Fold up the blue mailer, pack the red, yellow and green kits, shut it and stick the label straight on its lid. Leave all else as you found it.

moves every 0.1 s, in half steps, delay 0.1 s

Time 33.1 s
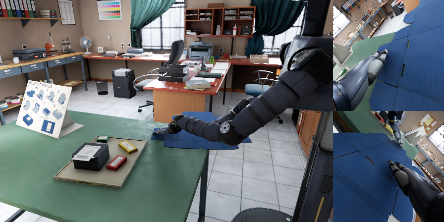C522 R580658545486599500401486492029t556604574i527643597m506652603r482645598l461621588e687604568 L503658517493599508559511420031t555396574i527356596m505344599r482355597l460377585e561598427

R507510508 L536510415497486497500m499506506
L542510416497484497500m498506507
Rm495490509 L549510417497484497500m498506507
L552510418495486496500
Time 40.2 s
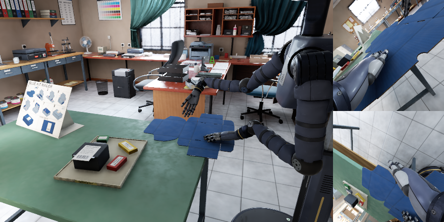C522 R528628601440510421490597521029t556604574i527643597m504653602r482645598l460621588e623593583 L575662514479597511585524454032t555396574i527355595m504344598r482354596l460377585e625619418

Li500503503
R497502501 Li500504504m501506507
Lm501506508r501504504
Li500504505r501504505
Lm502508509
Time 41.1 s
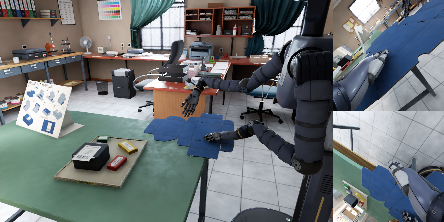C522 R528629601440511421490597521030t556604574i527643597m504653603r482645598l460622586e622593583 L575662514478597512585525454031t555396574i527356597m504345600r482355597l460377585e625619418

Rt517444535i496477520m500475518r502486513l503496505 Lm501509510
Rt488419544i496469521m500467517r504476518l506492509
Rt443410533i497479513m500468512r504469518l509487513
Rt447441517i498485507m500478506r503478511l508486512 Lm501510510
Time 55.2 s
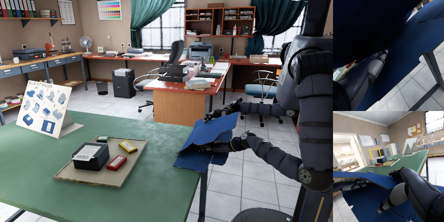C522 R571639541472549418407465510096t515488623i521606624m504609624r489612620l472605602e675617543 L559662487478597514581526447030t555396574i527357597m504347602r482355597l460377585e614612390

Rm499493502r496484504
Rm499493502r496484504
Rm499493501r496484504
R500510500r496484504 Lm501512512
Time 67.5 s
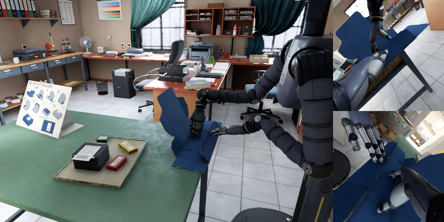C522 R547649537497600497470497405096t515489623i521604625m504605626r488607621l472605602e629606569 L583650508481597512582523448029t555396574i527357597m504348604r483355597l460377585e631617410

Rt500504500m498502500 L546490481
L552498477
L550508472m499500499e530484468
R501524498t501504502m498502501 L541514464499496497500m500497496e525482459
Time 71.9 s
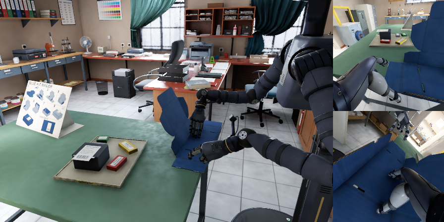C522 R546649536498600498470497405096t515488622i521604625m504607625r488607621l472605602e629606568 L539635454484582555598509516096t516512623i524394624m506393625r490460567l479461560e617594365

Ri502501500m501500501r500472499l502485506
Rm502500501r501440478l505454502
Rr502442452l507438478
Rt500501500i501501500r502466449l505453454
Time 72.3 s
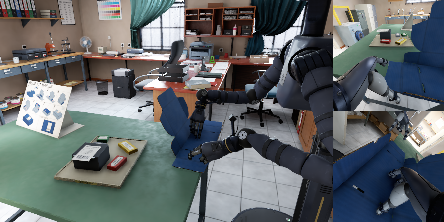C522 R546649536497600498470497405096t515487623i523605624m505606624r489548599l476557603e629606568 L539635454484582555598509516096t515512623i524394624m506393625r490460567l479461560e617594365

Rm502500501r501492467l502482460
Rl500500478
Rr500501497l501500495
Rt499502501l501500498
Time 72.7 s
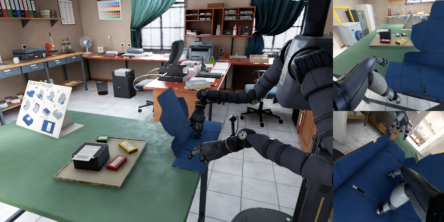C522 R546649536497600498469497405096t516486622i523605625m505606624r490540567l478539562e629606568 L539635454484582555598509516096t515512623i524394624m506393625r490460567l479461560e617594365

Rm502501502l501500498
Rt499503501
hold
Rm503501502 Le522514514
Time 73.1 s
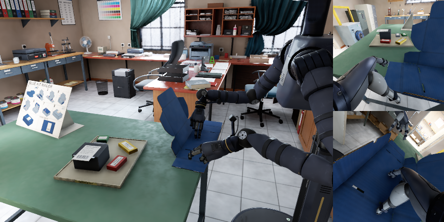C522 R546649536497600497469497405096t516487623i523605625m506607625r490541566l479539560e629606568 L539635454484582555598509516096t515512623i524394624m506393625r490460567l479461560e617594365

Le546532534
Le559540549
Rm502500501 Le560540556
Rt498502500 Le558538561
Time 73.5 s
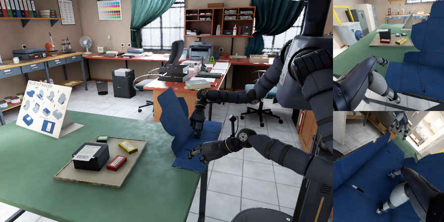C522 R546649536497600497469496405096t516488623i523605625m506607626r490541566l479539560e629606568 L539635454484582556598509516096t515512623i524394624m506393625r490460567l479461560e628601374

Le555536567
Rm502500500 Le551534571
Rt498503500 Le547530576
L497502501e543526581
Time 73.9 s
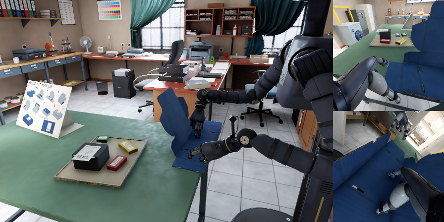C522 R546649536497600498469497405096t516487622i523605625m506607625r490541566l479539560e629606568 L539635454484582556598509516096t515512623i524394624m506393625r490460567l479461560e639608389

Rt498504500 Le538524585
Rt498506501 Le534522590
Rt498505501 Le529516590
L497502501e518508563
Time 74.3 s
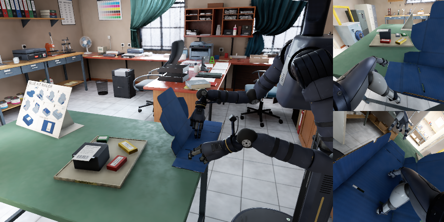C522 R546649537497600498469497405096t516487622i523605625m506608625r490541566l479539560e629606568 L539635454484581556598509516096t515512623i524394624m506393625r490460567l479461560e646612407

Rm502498502 Le506504525
hold
hold
hold
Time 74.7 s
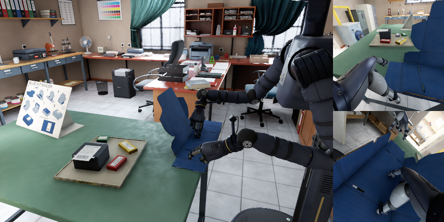C522 R546649537497600498469497405096t515487622i523605625m506607625r490541566l479539560e629606568 L539635454484582555598509516096t515512623i524394624m506393625r490460567l479461560e647613410

Rt497505501
Rm503498502
Rm503497502
hold
Lt500498500i500503501m500502500
L492502503506506496500t500490501i500513501m500511500e480500467
Rm502497501 L485500504512516492500t500487501i500514501m500513500e452496421
L478500505520530485500t500485501i500511500m500513500e419488389
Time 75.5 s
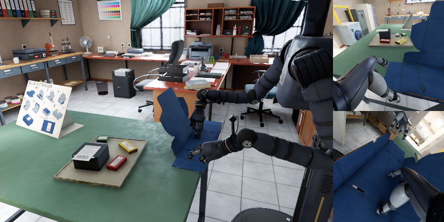C522 R546649537497600498469497405096t515488622i523605625m506608626r490541566l479539560e629606568 L539635455487580558599507513089t515506624i524404626m506400625r490460567l479461560e643613403

Rm502496501 L471502507528540477500t500487500i500509499m500512500
L455504512530540478500t500493500i500502500m500503500r500500499
L435508521524532485500i500501500m500501500
L413512533515518491500t500496500i500502500m500502500
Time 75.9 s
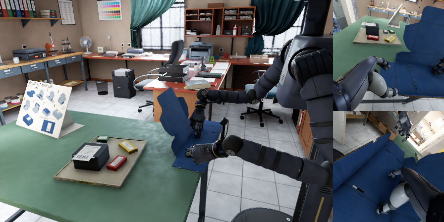C522 R546649536497600498469497405096t515487622i523605625m506607625r490541566l479539560e629606568 L533635457514568572599494487066t515492624i524412625m506411625r490460566l479461560e619610386

L395518543506508496500t500485500i499509500m500508500r500500498l500499498
L394522549501502498500t500499500i500503500m500504500r501500500l500499500
L404522553r500500501l500500501
Rm502496502 L433520560
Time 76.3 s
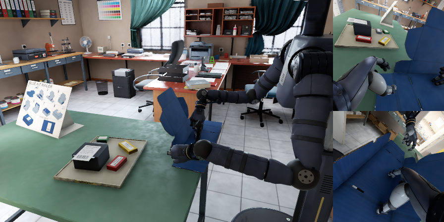C522 R546649536497600498469497405096t515488622i523605625m506607625r490541566l479539560e629606568 L512638466521564574598491480054t515486624i523417625m506416625r490460565l478461559e597612396

L469514569
Rt497505501 L503510565
L527506552
L546508525
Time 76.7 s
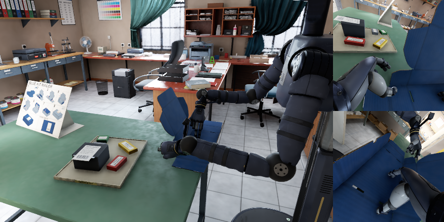C522 R546649536497600498469497405096t515488622i523605625m506607625r490541566l479539560e629606568 L508641479521564574598491480060t515490624i524416625m506416625r490460566l478461560e594614404

L557506500
L562504489
L567502488e566506481
L565502503
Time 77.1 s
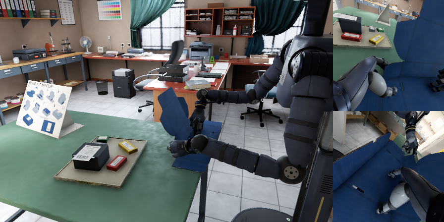C522 R546649536497600498469497405096t515488622i523605625m506607625r490541566l479539560e629606568 L520641480520564574598492481061t515490624i524414625m506416625r490460566l478461560e606615400

Rt497506501m502496501 L562500519
L548496539i500503500
L536496556
L523498565
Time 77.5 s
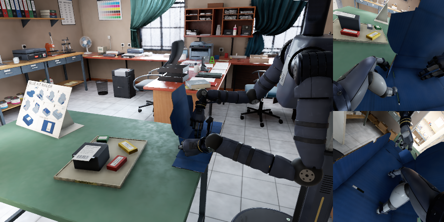C522 R546649536497600498469497405096t515488622i523605625m506607625r490541566l479539560e629606568 L533641484520564574598492481060t515490624i524415625m506416625r490460566l478461560e615617404

L512502565i500502500
Rm503495502 L503504547e491506525
L499504526e490502507
L495502496
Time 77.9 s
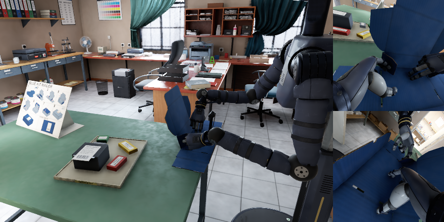C522 R546649536497600498469497405096t515488622i523605625m506607625r490541566l479539560e629606568 L535640496520564574598491481059t515490624i523417625m506416625r490460566l478461560e614619410

L492498468
Rm502494502 L485498436i500499500
L479498411
L481496401498504504500
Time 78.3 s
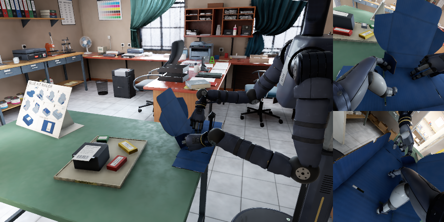C522 R546649536497600498469497405096t515488622i523605625m506607625r490541566l479539560e629606568 L534640487520564574598492481059t515490624i524417625m506416625r490460566l478461560e614616400

L488492405493512510500i500499500
L501492415486522520500
L511492428480532530500
L516494435476540538500e493450424
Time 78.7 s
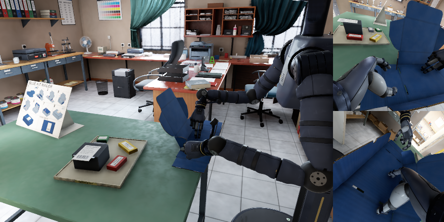C522 R546649536497600498469497405096t515488622i523605625m506607625r490541566l479539560e629606568 L533638467521572567595501470060t515490624i524416625m506416625r490460566l478461560e612607381

L517494438476542539500
L526498442477540542500
L538506449479536546500
Rm502494502 L549512454484534550500
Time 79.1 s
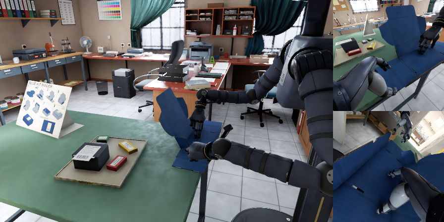C522 R546649536497600498469497405096t515488622i523605625m506607625r490541566l479539560e629606568 L538638453513587548579520442060t515490624i524416625m506416625r490460566l478461560e615596367

Rm502493503 L559518457488534551500e562452460
L562520460489532550500e571460473
L562520464490528546500
L543514478492520532500
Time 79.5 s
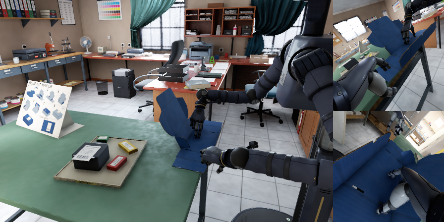C522 R546649536497600497469497405096t515488622i523605625m506606626r490541566l479539560e629606568 L550641443490592539552538424060t515490624i524416625m506416625r490460566l478461560e629587361

L517508492
L500504500
L496502500500500500500
Rm502494501
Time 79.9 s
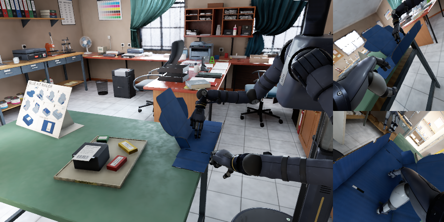C522 R546649536497600497469496405096t515488622i523605625m506606626r490541566l479539560e629606568 L554642441483591538543541420060t515490624i524416625m506416625r490460566l478461560e633586361

hold
hold
hold
hold
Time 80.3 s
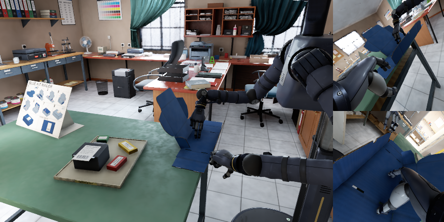C522 R546649536497600498469497405096t515488622i523605625m506607625r490541566l479539560e629606568 L554642441482591538543542420060t515490624i524416625m506416625r490460566l478461560e633586361

L497500503
hold
Rm502493502 L497500501
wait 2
L528508506499502502500
L556514517498504505500
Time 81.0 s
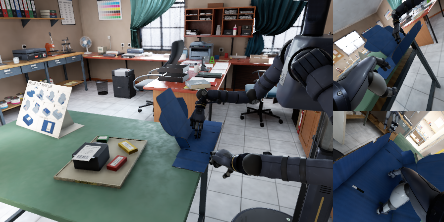C522 R546649536497600498469497405096t515488622i523605625m506607625r490541566l479539560e629606568 L554642441482591538543542420060t515490624i524416625m506416625r490460566l478461560e635586361

L559514540
Rt498506501 L537510559
L501506560500502500500
L470504552
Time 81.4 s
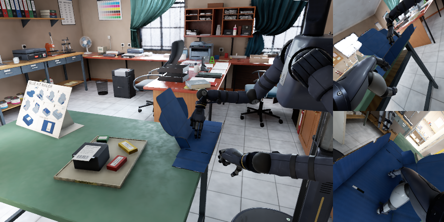C522 R546649536497600498469497405096t514488622i523605625m506607625r490541566l479539560e629606568 L565645450481591537541542419060t515490624i524416625m506416625r490460566l478461560e639589365

L447502540501504498500
L435498532501508498500
L432496533500510500500
L434496538500512500500
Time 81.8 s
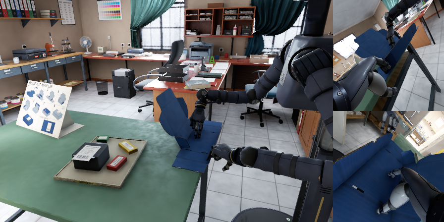C522 R546649536497600498469497405096t515488622i523605625m506607625r490541566l479539560e629606568 L554644458483591538537542417060t515490624i524416625m506416625r490460566l478461560e626597370

L447498549500512500500m500499500
L462498560500512500500
Rt499505501 L483498567500512500500
L500498568500514500500e471530544
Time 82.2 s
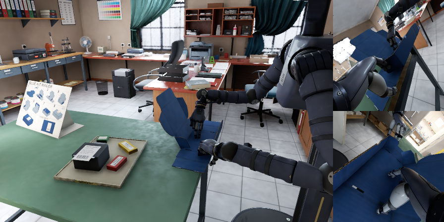C522 R546649536497600498469497405096t515488622i523605625m506606625r490541566l479539560e629606568 L545644469486591540530542414060t515490624i524416625m506416625r490460566l478461560e613604377

L517498560501512498500
L522498549500510500500
L516500532500506500500
L507502514i501498500
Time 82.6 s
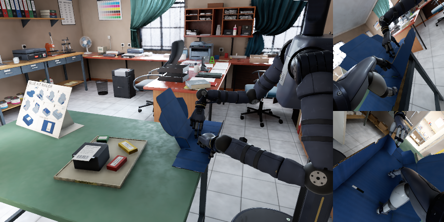C522 R546649536497600498469497405096t515488622i523605625m506606625r490541566l479539560e629606568 L549643481489591541522542412060t515490624i523417625m506415625r490460566l478461560e611608383

L492502490500498500500
L481502469500494500500
R506516501 L476504445500490500500i500499500
R506506501t499513504i500495501m501492501 L480502432499484497500t500504500i500495500m500496500
